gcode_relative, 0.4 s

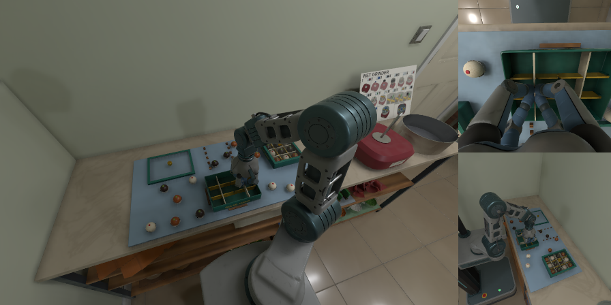R 424 -44 56, 1 0 -100, 71 70 1, 4, tips 0 -11 156, 11 0 156, 0 12 157, -11 0 157. Base. Camera 17 140 704, 66 -20 -73, -29 -96 0

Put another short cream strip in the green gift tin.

G91 G1 X0.0 Y-0.2 Z-3.1 A0.0 B0.0 C0.0 S0.0
